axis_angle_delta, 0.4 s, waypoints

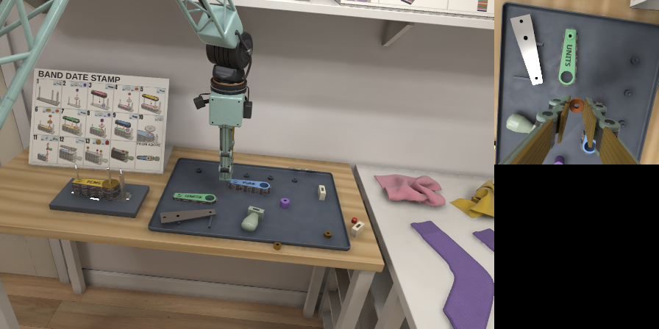R 763 -325 98, 2 -2 -100, 100 -1 2, 24. Base. Camera -104 -395 644, 86 1 -52, 6 -100 8

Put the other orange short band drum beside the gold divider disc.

position: -2.9 13.9 3.3; rotation: 0.84 0.54 0.05 1.1; gripper: 1.6
